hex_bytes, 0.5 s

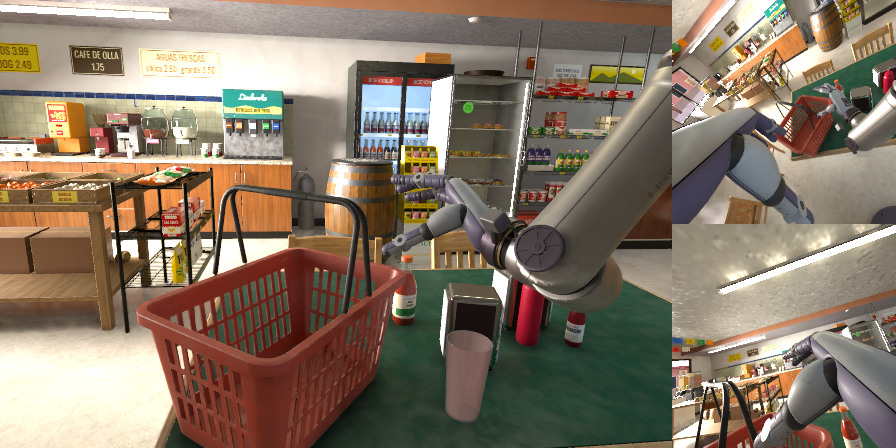R 94 128 598, -82 30 48, 21 -64 74, 106, tips 16 -12 136, 28 115 137, 5 116 138, -18 116 134. L 111 -115 243, 0 100 0, 49 0 -87, 106, tips 17 12 136, 28 -115 137, 5 -116 138, -18 -116 134. Camera 1165, 1 24 97, 100 -2 0

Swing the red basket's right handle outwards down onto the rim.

7AB74F9FF7FA80A818000800800800800800800800800800800800800800800800800800800000800800800800800800800800800800800800
